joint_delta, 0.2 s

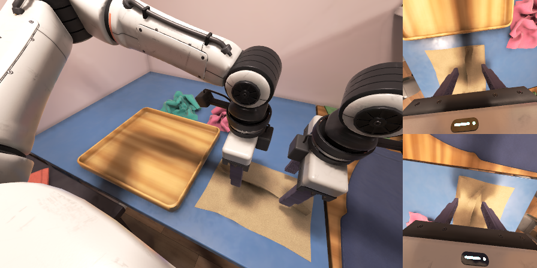R joints 117 19 -107 109 100 -70 -10, 425 -18 54, 21 7 -98, -97 -12 -21, 71. L joints 120 31 -110 119 98 -72 2, 411 95 54, 21 -1 -98, 97 13 21, 72. Torso joints 202. Base. Head 32 42. Camera 141 44 398, 63 39 -67, 53 -85 0

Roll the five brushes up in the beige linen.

R470491517418556480424510 L480503505428559501413510 B500500500 E501500
